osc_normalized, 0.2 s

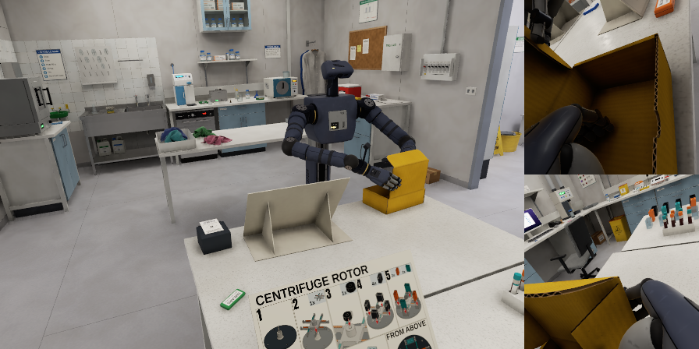R 650 -31 163, -9 84 -54, 99 11 0, 40, tips 15 19 124, 21 73 125, 4 74 125, -13 71 122, -28 72 109. L 565 59 16, -4 -5 -100, -64 77 -1, 84, tips 14 3 124, 21 -95 126, 3 -96 124, -13 -96 121, -28 -96 107. Base. Camera 1778 -1068 726, -89 31 -34, 34 94 -5

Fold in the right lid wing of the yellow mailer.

[0.015, 0.011, 0.001, 0.000, 0.000, 0.000, 0.56, 0.002, 0.007, 0.003, 0.000, -0.008, 0.002, 0.000, -0.008, 0.002, 0.000, -0.008, 0.000, 0.000, -0.007, 0.000, 0.000, 0.000, 0.000, 0.000, 0.000, 0.000, -0.68, 0.000, 0.000, 0.000, 0.000, 0.000, 0.000, 0.000, 0.000, 0.000, 0.000, 0.000, 0.000, 0.000, 0.000, 0.000, 0.000, 0.000, 0.000]
